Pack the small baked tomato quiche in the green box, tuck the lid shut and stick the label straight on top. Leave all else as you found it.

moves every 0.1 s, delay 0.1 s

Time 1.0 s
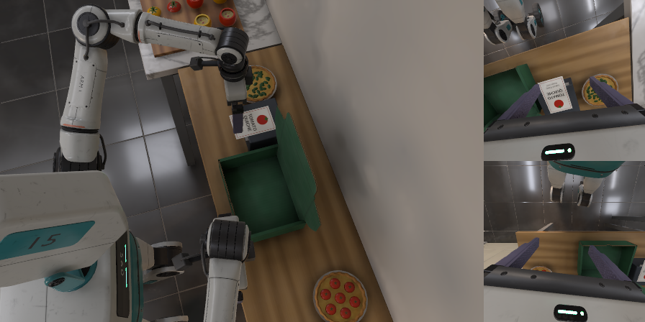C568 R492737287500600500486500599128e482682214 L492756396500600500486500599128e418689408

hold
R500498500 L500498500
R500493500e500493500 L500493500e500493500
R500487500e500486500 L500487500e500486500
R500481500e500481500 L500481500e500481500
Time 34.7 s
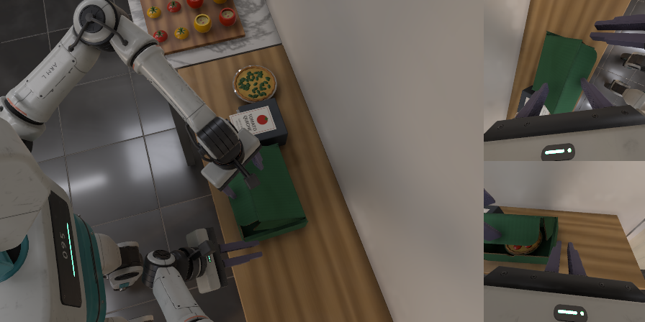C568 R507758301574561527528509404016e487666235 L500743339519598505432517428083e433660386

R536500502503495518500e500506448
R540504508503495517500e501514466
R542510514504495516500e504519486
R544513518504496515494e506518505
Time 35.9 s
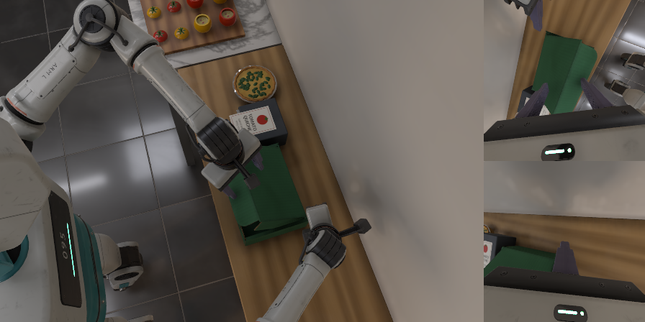C568 R548769325515587547527542413000e491693236 L500743339520598505432517428083e433660386

R479507534
R482504524
R489501513500500500500
R496501505
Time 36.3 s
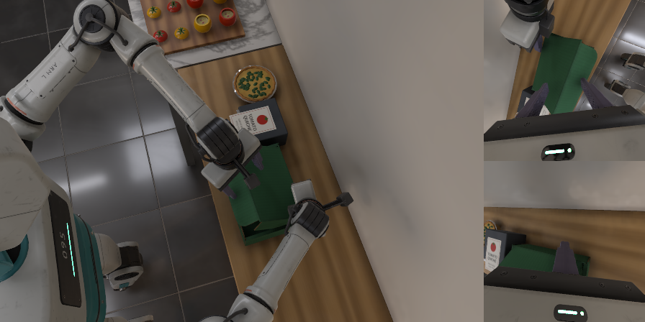C568 R540771338512588547528542414000e488696248 L500743339520598505433518428083e433660386

hold
hold
L501509502
R501500500500499500500 L501516502500498500500
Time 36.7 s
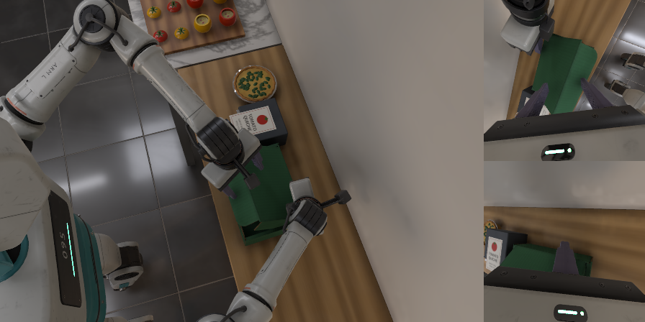C568 R540771339512588547528542414000e487696249 L500743339520598505432517428083e433660386

L502519503501497500500
L503519503501497499500e504503497
L503519503
L504519503
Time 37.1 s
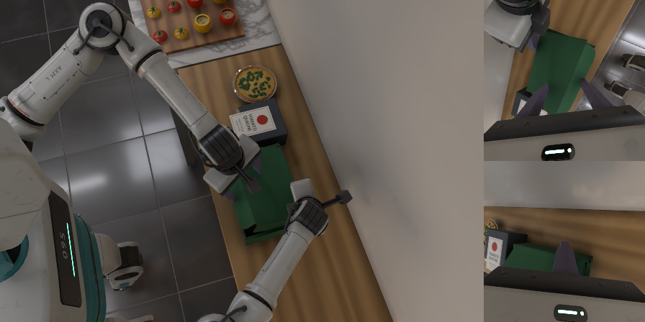C568 R540771339512587547528542414000e487696249 L500750339519598506434517427084e435663385

L504519503
L504517503
L503515503501500499500
L502514503501501499500
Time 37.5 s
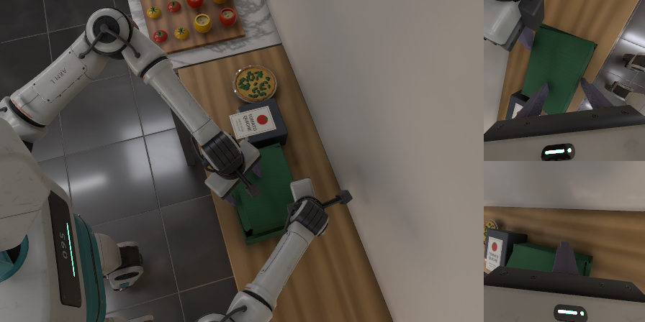C568 R540771339512587547528542414000e487696249 L500757339519598506434517427084e437666385

L499511504501507500500
L497507505502513500500
L494505505503517501500
L492505505503517501500
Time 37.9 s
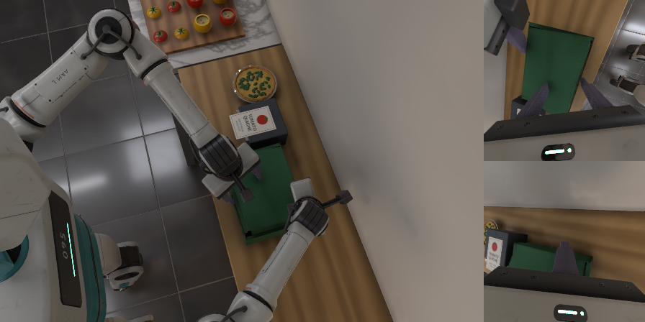C568 R540771339512587547528542414000e487696249 L499760340520598507424520438083e437667385

L493507504502514502500
L494510503502511502500
L495512502
L497514501
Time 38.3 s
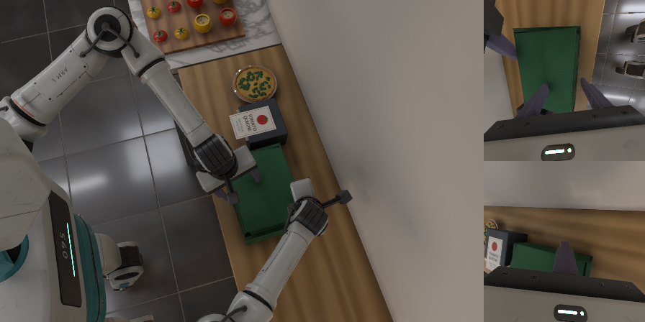C568 R540771339512588547528542414000e487696249 L497763341521598507413521455083e436668387

L498515501499500501500
L498515501
L499510501
hold
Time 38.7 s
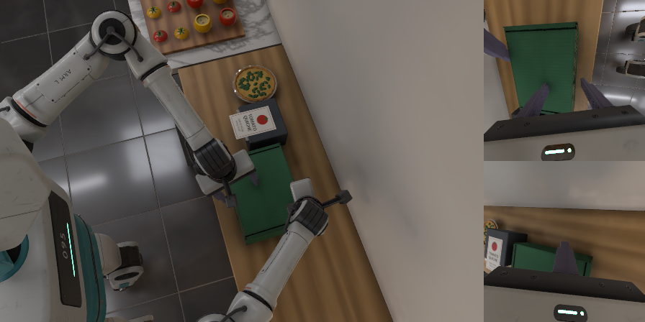C568 R540771339512588547528542414000e487696249 L496768341520598506413521456083e436671388

hold
L498489501e497492500
L497475502499500500492e490484504
L495469508497503495500
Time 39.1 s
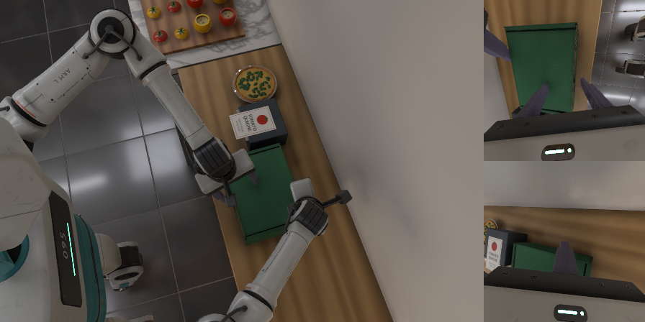C568 R540771339512588547528542414000e487696249 L496765342520598506413521456083e436670388

L490474515495506491483
L488481519493508489500
L487488521492509488488
L488492522493509487500
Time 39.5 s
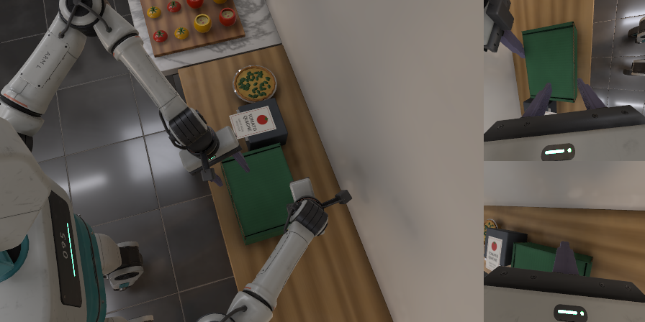C568 R540771339512588547528542414000e487696249 L492755348534594495412530462057e421666399

L489493524494509486492
L491495528495508486500
L493497532497507485494e440534520
L497501538499506485500
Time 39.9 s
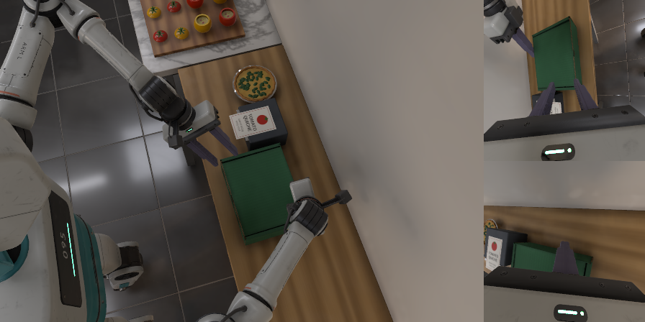C568 R540771339512588547528542414000e487696249 L487752360552583482416546470043e396676413

L502504543502505485500
L506508542504503486500
L509510537506501488500
L508508527505499492500
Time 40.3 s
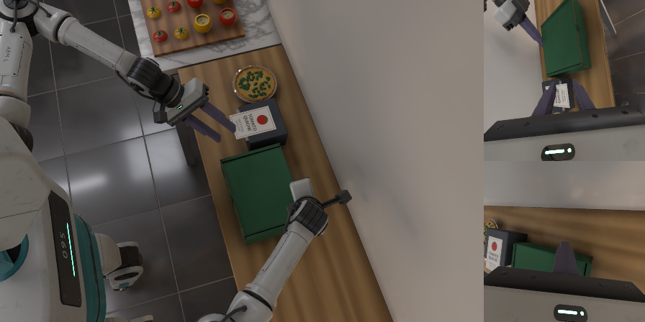C568 R540771339512588547528542414000e487696249 L488754377568571481427564478042e375688417

L505505517504499496500
L503503510502499498500
L502502506501499498500
L501501503
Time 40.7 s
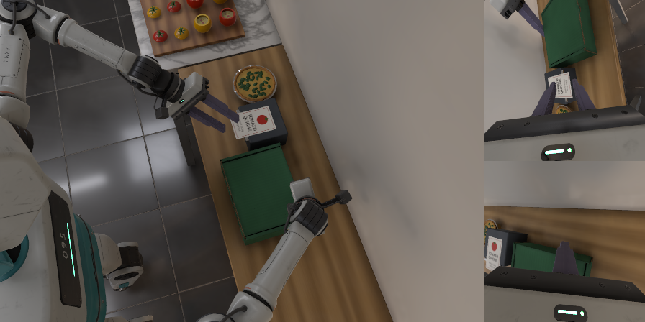C568 R540771339512588547528542414000e487696249 L490756384573567485432570480042e373690417

hold
hold
L505506502
L510511503
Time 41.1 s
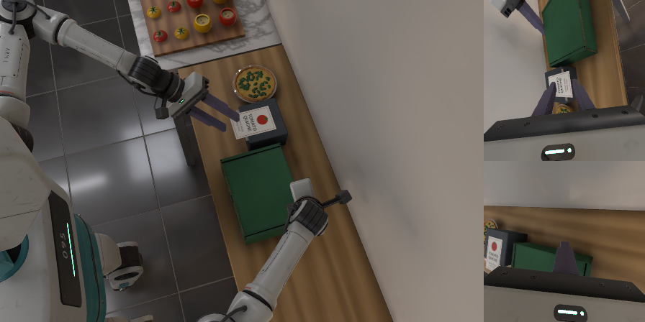C568 R540771339512588547528542414000e487696249 L491757385574566486432571480042e372690417

L511513503
L509511504
L507505503
L506499502
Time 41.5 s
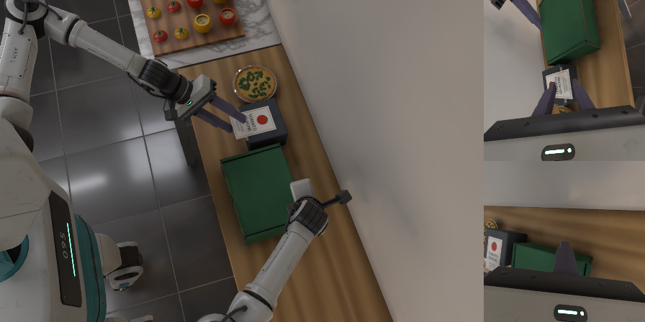C568 R540771339512588547528542414000e487696249 L495762387573566485432571480042e378689417

L505495502
L504493501
hold
L502498500
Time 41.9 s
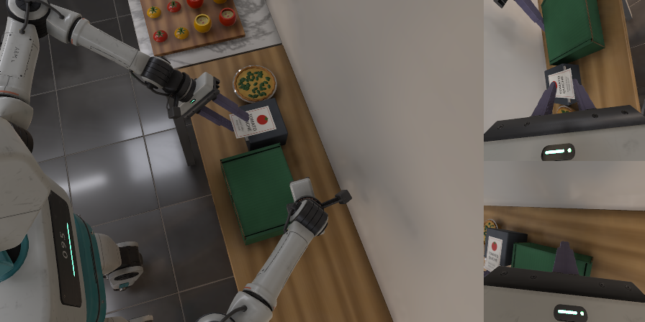C568 R540771339512588547528542414000e487696249 L497760387573567485432571480043e380689417

hold
L500500500500499500460
L500500500500499500460
L500500500500500500460
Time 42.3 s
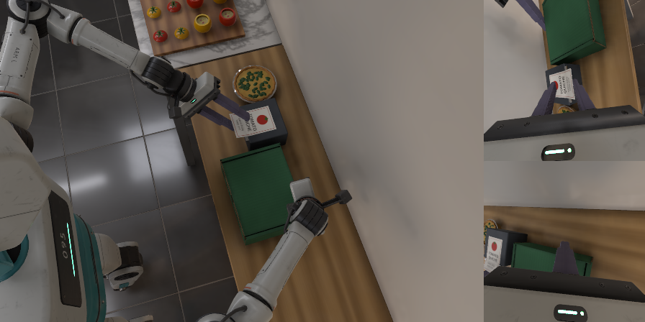C568 R540771339512588547528542414000e487696249 L497760387573566486432571480042e380689417

L500500500500500500468
hold
hold
hold
